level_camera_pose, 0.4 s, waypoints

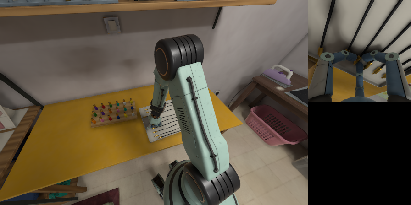R -9 708 387, -13 99 4, 35 9 -93, 16, tips 0 -16 132, 14 8 132, -14 8 133. Base. Head -34 49. Camera 713, 0 75 66, 100 0 0
R498677347487599504535509407016t500500500i500500500m500500500 B500500500 E500500

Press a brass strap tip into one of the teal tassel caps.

R498677347487599504534508406007t500504500i495497501m504497500 E505499
